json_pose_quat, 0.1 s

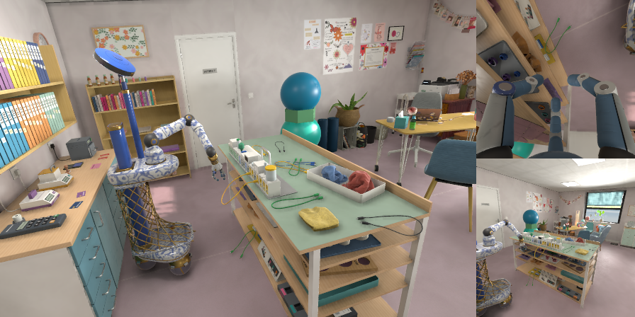R 545 -71 764, 23 7 -97, -60 80 -8, 45, tips 0 -30 147, 26 15 146, -26 15 146. Base. Camera 253 -1972 1660, 21 91 -36, 96 -26 -8
{"arm": {"position": [0.545, -0.071, 0.764], "rotation": [0.123, -0.318, 0.940, -0.003], "gripper": 0.045, "thumb": [0.000, -0.030, 0.147], "index": [0.026, 0.015, 0.146], "middle": [-0.026, 0.015, 0.146]}, "base": [0.000, 0.000, 0.000]}

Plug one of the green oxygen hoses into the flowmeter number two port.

{"arm": {"position": [0.546, -0.081, 0.718], "rotation": [0.060, -0.231, 0.971, 0.003], "thumb": [0.000, -0.031, 0.147]}}
